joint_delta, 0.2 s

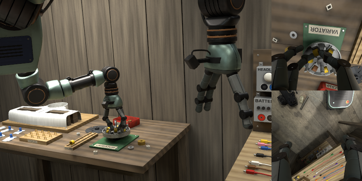R joints -30 130 108 -61 50 108, 447 -431 1121, 0 0 -100, 0 100 0, 126, tips 0 -75 146, 12 74 147, -12 74 147. L joints 6 18 94 21 -100 -47, 447 325 877, -1 -5 -100, -66 75 -3, 23, tips 0 14 145, 12 -41 146, -12 -12 147. Torso joints 836. Base. Camera 28 -981 1323, 37 91 -21, 92 -39 -7

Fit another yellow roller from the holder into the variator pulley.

L496495491492517493485t500497500i500500500m500505499 B500500500
